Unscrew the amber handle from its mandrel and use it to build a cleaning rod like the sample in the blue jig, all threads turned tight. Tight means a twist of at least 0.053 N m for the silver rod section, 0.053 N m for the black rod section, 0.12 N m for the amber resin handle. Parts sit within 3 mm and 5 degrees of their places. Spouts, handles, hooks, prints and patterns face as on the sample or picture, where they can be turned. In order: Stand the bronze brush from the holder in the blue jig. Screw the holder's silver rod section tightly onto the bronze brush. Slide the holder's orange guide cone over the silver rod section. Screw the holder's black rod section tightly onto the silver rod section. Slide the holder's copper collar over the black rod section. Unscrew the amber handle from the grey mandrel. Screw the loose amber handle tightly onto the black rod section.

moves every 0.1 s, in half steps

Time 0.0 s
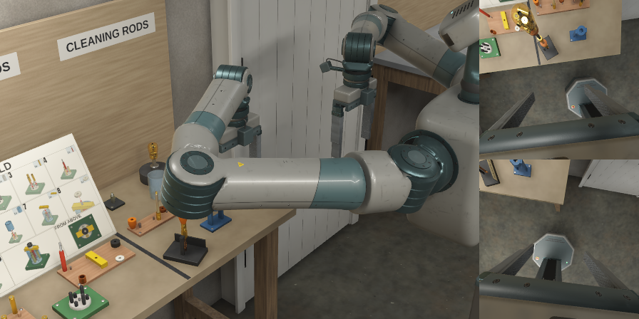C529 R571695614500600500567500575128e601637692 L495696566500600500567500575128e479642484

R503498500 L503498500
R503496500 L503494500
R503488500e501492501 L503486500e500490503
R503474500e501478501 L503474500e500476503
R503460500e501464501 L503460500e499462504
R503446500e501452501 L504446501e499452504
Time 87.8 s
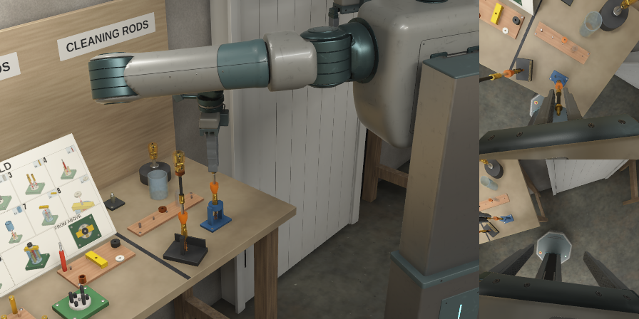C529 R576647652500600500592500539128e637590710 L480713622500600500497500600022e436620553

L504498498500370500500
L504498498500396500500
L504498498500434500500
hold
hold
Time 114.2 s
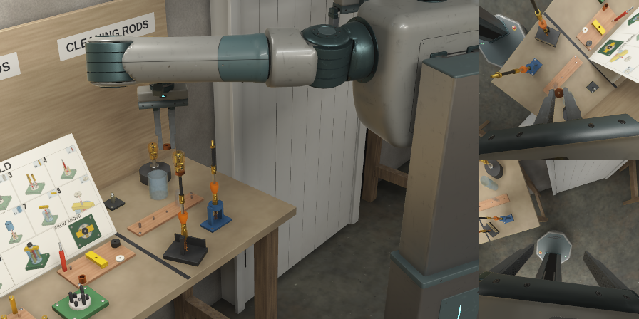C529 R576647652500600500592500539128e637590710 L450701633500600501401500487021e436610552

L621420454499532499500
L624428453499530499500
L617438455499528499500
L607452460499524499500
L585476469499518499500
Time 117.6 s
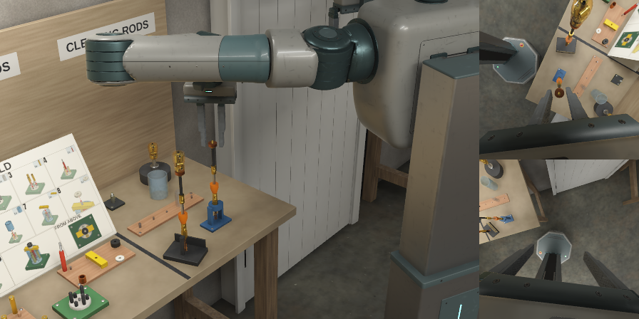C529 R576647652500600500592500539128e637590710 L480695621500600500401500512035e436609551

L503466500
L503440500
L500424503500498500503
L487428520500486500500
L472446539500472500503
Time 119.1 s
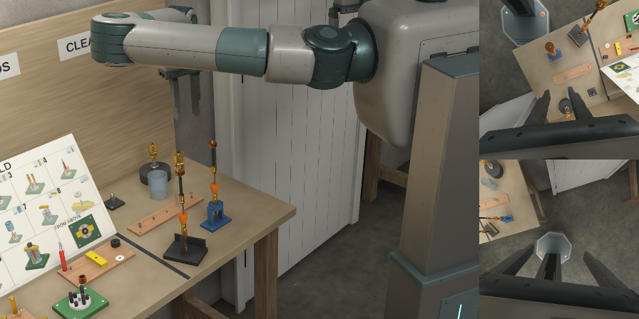C529 R576647652500600500592500539128e637590710 L461686646500600500419500442046e436603565

L457510556501446501500e505492551
L459510557501448501504e507492555
L459510557501448501500
L457510559501448501500
L457512556500446500500
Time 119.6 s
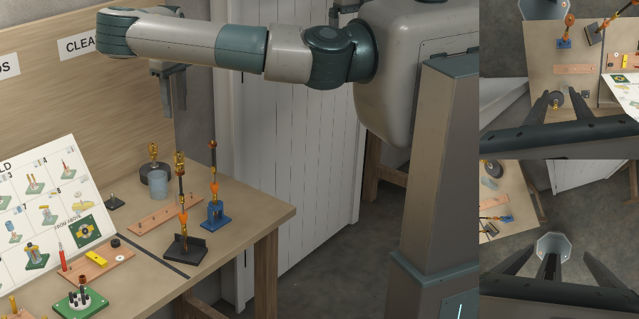C529 R576647652500600500592500539128e637590710 L453688657500600500442500419050e438603574

L456512557501446501500
L456512557501446501500
L456512557500446503500
L459510557501446501500
L459510557501446501500
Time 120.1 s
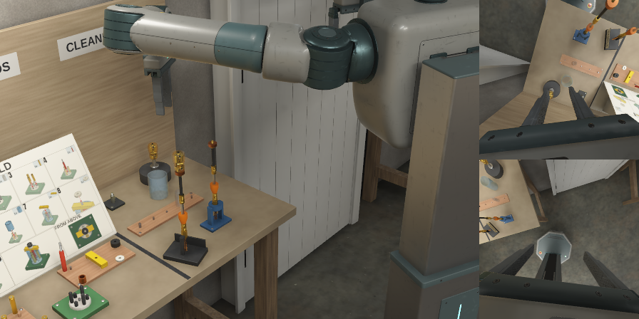C529 R576647652500600500592500539128e637590710 L443691669500600500479500402050e439604585

L459512557501446501500e517508564
L457514556500448503500e520510567
L460522553500448503500e521514568
L463530550501448501500e521522566
L467540545501446501500e523526561
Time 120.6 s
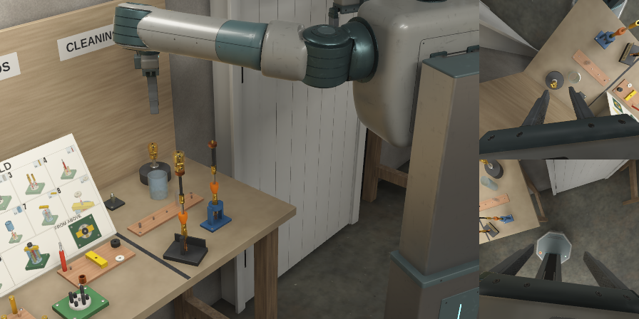C529 R576647652500600500592500539128e637590710 L434696680500600500515500401050e443606597

L471552538501446501500
L479568529501450501500
L485582522501456501500
L492592512501470501500
L497596506
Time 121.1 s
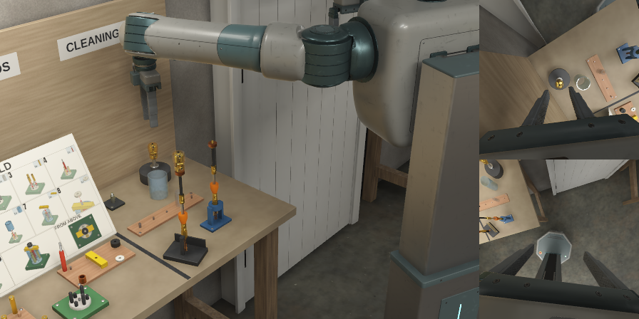C529 R576647652500600500592500539128e637589710 L431709686500600500543500410050e446614605

L500584500e515550528
L503564500e514538523
L503542497e511522521
L503524497e508518515
L504510498500500500500
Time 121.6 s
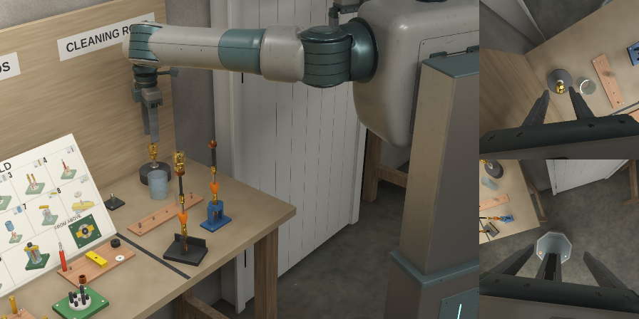C529 R576647652500600500592500539128e637590710 L430722686500600500545500411050e448621608

hold
hold
hold
L503506497500500500494
L504516496
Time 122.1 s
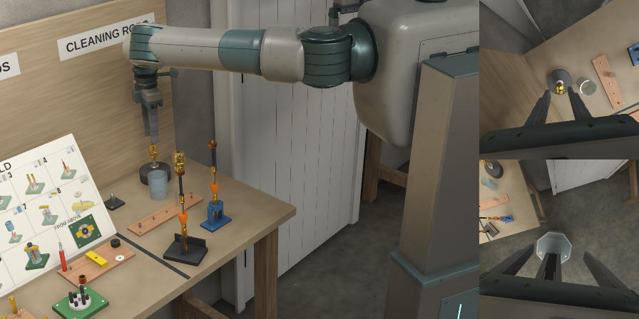C529 R576647652500600500592500539128e637590710 L430723686500600500545500411044e448622609

L504532496
L504542496
L503544497
L503540497
L501530499
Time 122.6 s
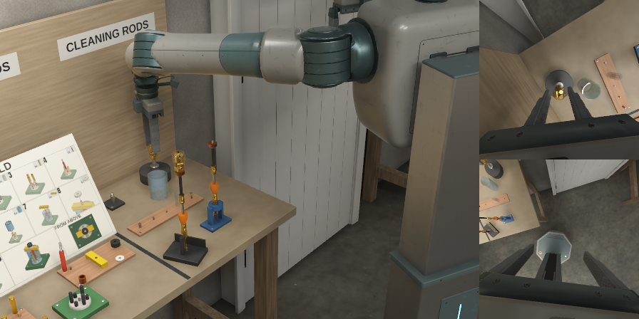C529 R576647652500600500592500539128e637590710 L430731685500600500545500411044e450627610

L503522497
L504512498
hold
hold
L501498499501500501460
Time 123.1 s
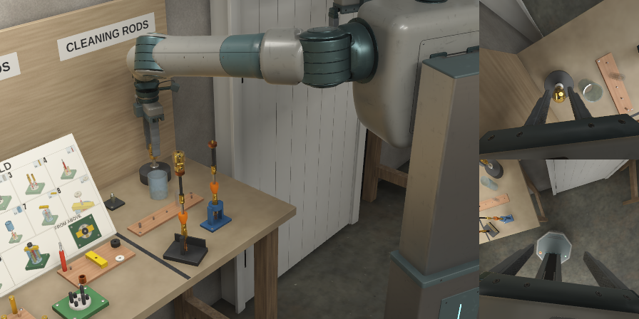C529 R576647652500600500592500539128e637590710 L430734685500600500545500411039e450629610

L501498499500500500460
L501498499500500500470
hold
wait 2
L501502499499494501500
L501506499499486501500
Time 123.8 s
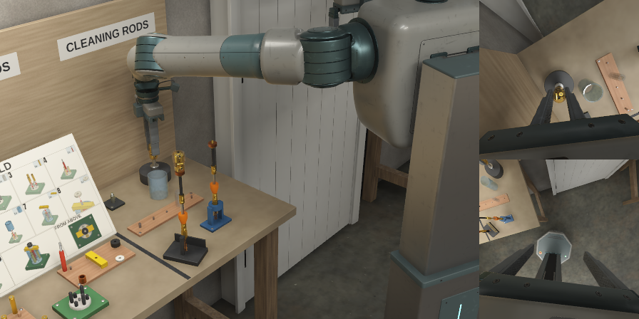C529 R576647652500600500592500539128e637590710 L430734685500600500545500411030e450629611

L501506499500466500500
L501506499500442500500e508504512
L501506499500410500500
L501504499499382501500
L501504499499362501500e509496514
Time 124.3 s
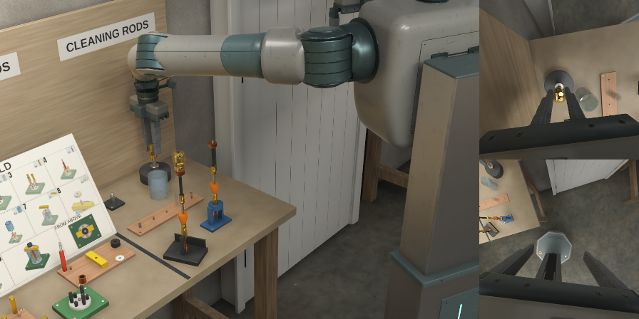C529 R576647652500600500592500539128e637590710 L430734685500600500578500438030e451629611

L501504499500352500500
L501504499500348500500
L501504499500346500500e506500514
L501502499500346500500
L501502499500346500500
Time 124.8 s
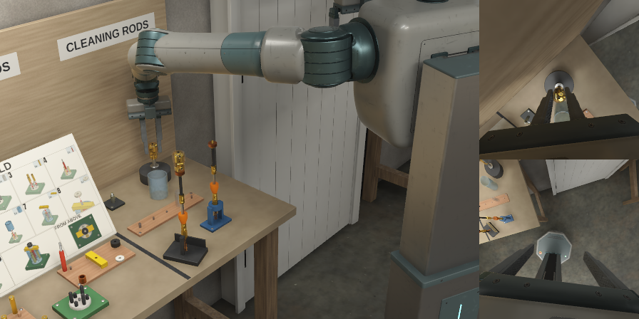C529 R576647652500600500592500539128e637590710 L430734685500600500597500524030e451627612

L501502499500346500500e508496515
L501502499500346500500
L501502499500346500500
L503500497500346500500e506498517
L503500497500346500500
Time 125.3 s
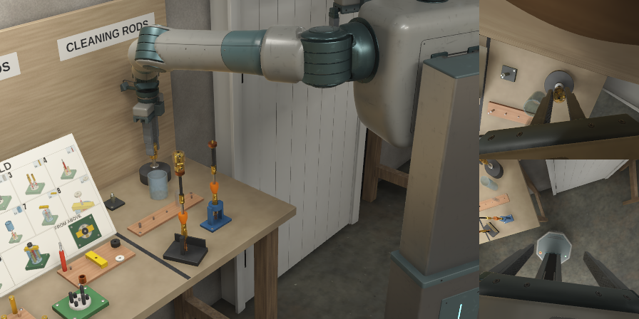C529 R576647652500600500592500539128e637590710 L430734685500600500518500598030e451625613

L503500497500348500500e508492515
L503500497500348500500
L503500497500346500500
L504498498500346500500e509494517
L504498498500350500500
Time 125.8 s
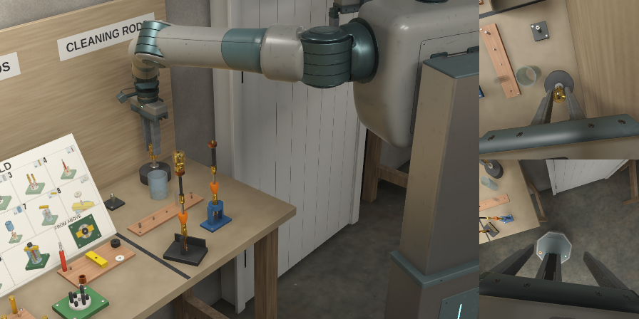C529 R576647652500600500592500539128e637590710 L430734685500600500425500566030e452623614

L504498498500370500500
L504498498500396500510e504508504
L504498498500432500500
hold
hold
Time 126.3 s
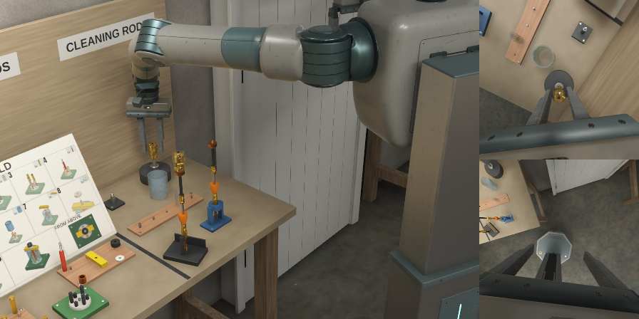C529 R576647652500600500592500539128e637590710 L430734685500600500400500505040e452622615

hold
hold
hold
hold
L501496499500536500500
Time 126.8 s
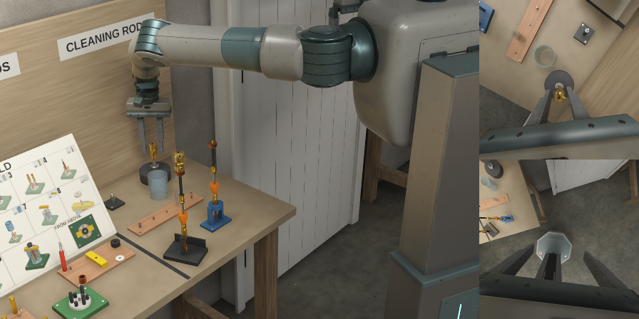C529 R576647652500600500592500539128e637589710 L430734685500600500400500504040e452622615

L503496500500576500500
L503496497500614500500
L503498497500634500500e503514500
L503498497500644500500
L503496500500650500500
